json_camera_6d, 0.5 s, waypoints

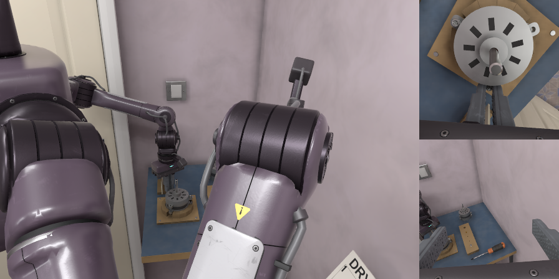R 124 -13 514, 19 -8 98, 98 13 -18, 110. L -153 183 1114, -1 91 42, -79 25 -56, 8. Base. Camera 707, 1 -91 -42
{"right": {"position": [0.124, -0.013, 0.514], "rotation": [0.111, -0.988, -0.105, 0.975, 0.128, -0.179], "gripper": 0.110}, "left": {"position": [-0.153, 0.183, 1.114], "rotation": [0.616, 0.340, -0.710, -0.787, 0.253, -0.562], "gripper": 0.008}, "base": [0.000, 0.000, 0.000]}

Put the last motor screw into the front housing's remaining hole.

{"right": {"position": [0.124, -0.013, 0.514], "rotation": [0.110, -0.988, -0.106, 0.975, 0.128, -0.179], "gripper": 0.110}, "left": {"position": [-0.153, 0.182, 1.113], "rotation": [0.615, 0.347, -0.708, -0.788, 0.253, -0.561], "gripper": 0.018}, "base": [-0.001, 0.000, 0.000]}
